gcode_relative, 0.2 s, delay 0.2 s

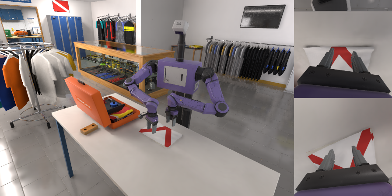R 484 -5 62, -1 0 -100, -42 -91 0, 55. L 319 77 62, 0 0 -100, 41 91 0, 55. Base. Camera 1374 487 776, -78 -47 -41, -52 85 2

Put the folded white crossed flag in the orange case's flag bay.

T1 G91 G1 X3.4 Y2.1 Z-0.4 A-0.1 B-0.1 C1.6 S55.0
T2 G91 G1 X0.3 Y-2.7 Z-1.0 A0.0 B0.0 C1.8 S55.2
